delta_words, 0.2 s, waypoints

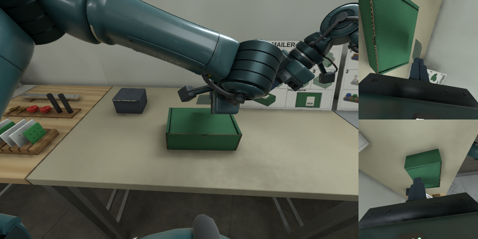R 235 208 383, -50 85 15, -9 12 -99, 0. L 97 193 356, 1 60 80, 1 -80 60, 0. Base. Head 9 38. Camera 382, 0 62 78, 100 0 0

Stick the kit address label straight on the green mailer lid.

R right 0 L left 2 down 8 away 4 B500500500
